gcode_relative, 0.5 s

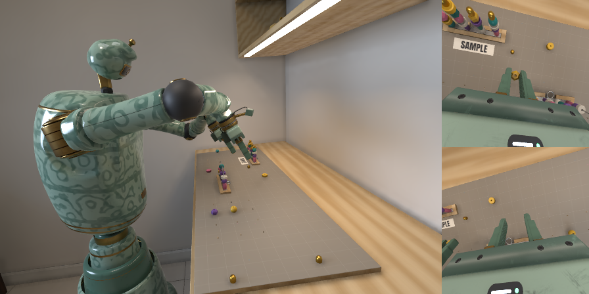R 559 -28 144, 44 3 -90, 5 -100 -1, 36. L 525 166 112, 48 1 -88, 1 -100 -1, 17. Base. Camera 443 -843 391, 3 97 -25, 100 -5 -8

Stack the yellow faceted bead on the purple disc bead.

T1 G91 G1 X59.6 Y-45.2 Z-24.6 A-0.2 B-1.7 C0.0 S36.4
T2 G91 G1 X-36.4 Y-104.9 Z17.5 A0.0 B-0.4 C1.5 S10.6
